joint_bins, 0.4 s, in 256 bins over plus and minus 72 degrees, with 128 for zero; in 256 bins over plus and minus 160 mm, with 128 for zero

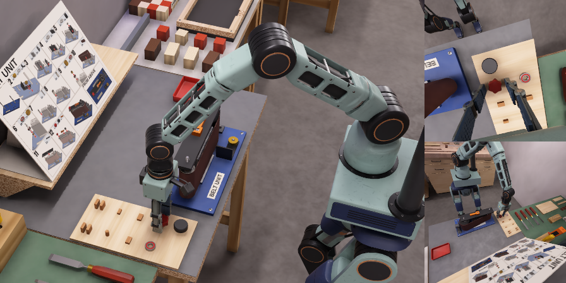R joints -28 48 -3 95 4 37 22, 509 225 26, 0 0 -100, -1 100 0, 52. Torso joints 404. Base. Camera 96 1234 1400, 19 -68 -71, -95 -30 3

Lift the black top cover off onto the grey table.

125 119 124 128 130 137 137 129 128 128 128 128
